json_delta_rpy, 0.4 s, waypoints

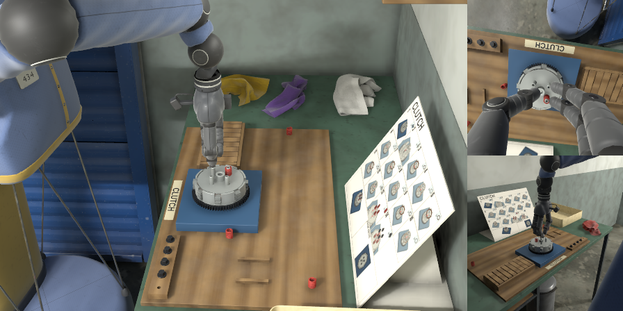R 637 -93 951, 1 0 -100, -27 96 0, 17, tips 0 -20 177, 15 19 178, -15 19 178. Base. Camera 1049 -1318 1805, -23 80 -56, 96 26 -3

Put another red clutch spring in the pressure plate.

{"arm": {"position": {"x": 20.3, "y": -32.6, "z": 1.8}, "rotation": {"roll": -0.3, "pitch": -0.1, "yaw": 31.6}, "grip": 0.13, "thumb": {"thumb_x": 0.0, "thumb_y": -1.5, "thumb_z": 0.0}, "index": {"index_x": 0.0, "index_y": 1.9, "index_z": 0.1}, "middle": {"middle_x": 0.0, "middle_y": 1.9, "middle_z": 0.0}}, "base": {"forward": 0.0, "left": 0.1, "turn_left": 0.0}}
